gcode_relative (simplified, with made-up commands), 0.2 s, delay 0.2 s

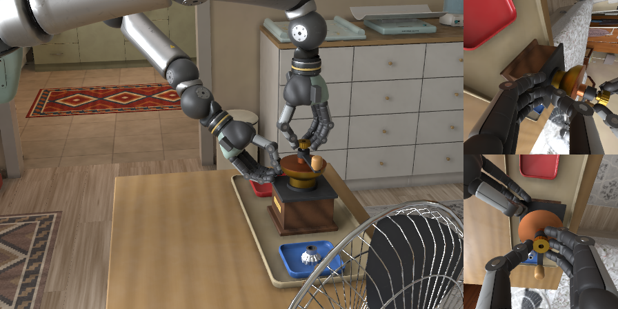R 660 -331 193, 0 0 -100, 99 -11 0, 22, tips 0 -20 144, 23 15 145, 0 20 146, -23 14 145. L 622 -269 102, 50 -62 -61, 38 -48 79, 0, tips 0 16 144, 23 -1 145, 0 2 141, -23 -1 145. Base. Camera -12 -1372 663, 40 83 -38, 90 -44 -1

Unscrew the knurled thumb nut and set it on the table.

T1 G91 G1 X-0.1 Y-0.2 Z-0.6 A0.0 B0.0 C23.0 S7.3
T1 M100 (middle) 0.0 -1.0 0.2
T2 G91 G1 X0.0 Y0.0 Z0.0 A0.0 B0.0 C0.0 S5.8
